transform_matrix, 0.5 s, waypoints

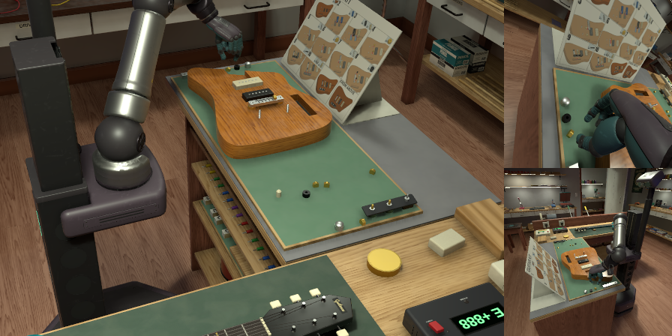R 506 417 924, 1 -1 -100, 80 -60 1, 13, tips 15 27 125, 15 66 126, 7 44 74, -9 40 66, -22 39 59. Base. Camera -184 -1321 1831, 33 74 -58, 92 -39 2
matrix: 0.604 0.797 0.009 0.506 0.797 -0.604 -0.009 0.417 -0.002 0.013 -1.000 0.924; gripper: 0.013; thumb: 0.015 0.027 0.125; index: 0.015 0.066 0.126; middle: 0.007 0.044 0.074; ring: -0.009 0.040 0.066; little: -0.022 0.039 0.059
base: 0.000 0.000 0.000

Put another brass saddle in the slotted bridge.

matrix: 0.750 0.661 0.006 0.505 0.661 -0.750 -0.010 0.425 -0.002 0.011 -1.000 0.883; gripper: 0.012; middle: 0.006 0.043 0.073; ring: -0.009 0.040 0.065; little: -0.021 0.040 0.059
